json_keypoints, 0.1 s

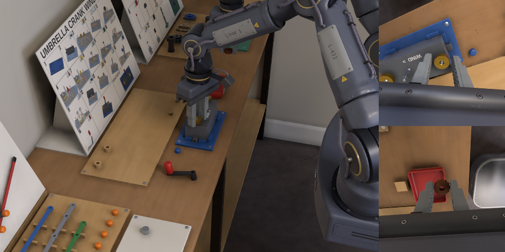R 494 -353 110, 0 0 -100, -100 -3 0, 26. L 498 -49 68, 0 0 -100, 41 91 0, 32. Base. Camera 147 1218 1010, 23 -77 -59, -96 -29 1
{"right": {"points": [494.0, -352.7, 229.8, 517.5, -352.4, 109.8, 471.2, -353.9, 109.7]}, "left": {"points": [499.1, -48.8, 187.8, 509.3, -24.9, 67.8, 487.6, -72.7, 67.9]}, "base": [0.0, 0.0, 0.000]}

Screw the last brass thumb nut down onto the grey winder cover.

{"right": {"points": [493.8, -352.5, 230.0, 512.5, -352.4, 110.1, 475.9, -353.6, 110.0]}, "left": {"points": [498.3, -49.1, 187.3, 506.6, -31.0, 67.4, 490.3, -66.9, 67.3]}, "base": [0.1, -0.1, 0.000]}
